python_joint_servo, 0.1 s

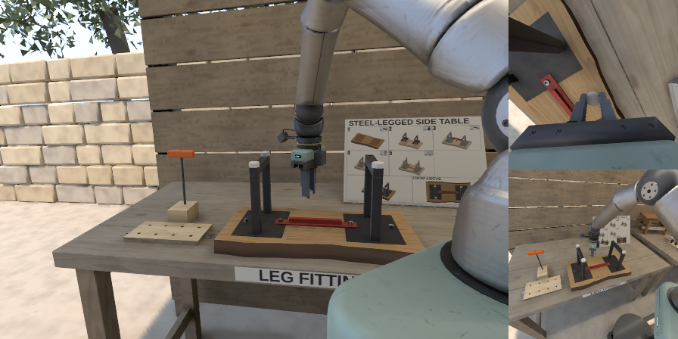R joints 3 49 -17 91 20 43 -53, 596 -145 97, 1 0 -100, 41 -91 0, 23. Torso joints 583. Camera -85 379 355, 86 -45 -22, -47 -88 -4
arm.servo_j([0.047, 0.847, -0.303, 1.589, 0.343, 0.750, -0.925])
arm.gripper.move(0.023)
torso.move(0.583)

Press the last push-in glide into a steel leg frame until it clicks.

arm.servo_j([0.011, 0.746, -0.412, 1.655, 0.383, 0.821, -0.747])
arm.gripper.move(0.000)
